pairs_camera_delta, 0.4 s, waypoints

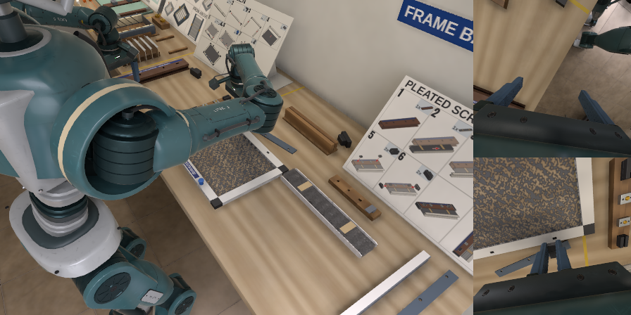R 13 -138 1095, 0 71 70, -53 -60 60, 15. L -369 -231 1081, -1 71 70, -67 52 -53, 110. Base. Camera 1577, 1 -71 -70

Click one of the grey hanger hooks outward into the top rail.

R: position x=-1 y=+7 z=+9 rotation rx=+0.1 ry=-0.8 rz=-0.8 grip=-15 | L: position x=+0 y=+0 z=+0
